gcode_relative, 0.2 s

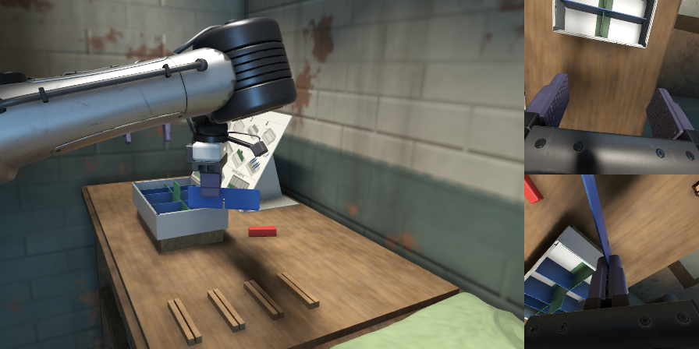R 571 -167 961, 0 0 -100, -86 -52 0, 1. L 700 183 1010, -16 -30 -94, -89 46 0, 94. Camera -11 -694 1203, 80 55 -26, 58 -82 3

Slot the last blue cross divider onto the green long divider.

T1 G91 G1 X0.1 Y48.7 Z0.0 A0.3 B0.2 C14.9 S0.0
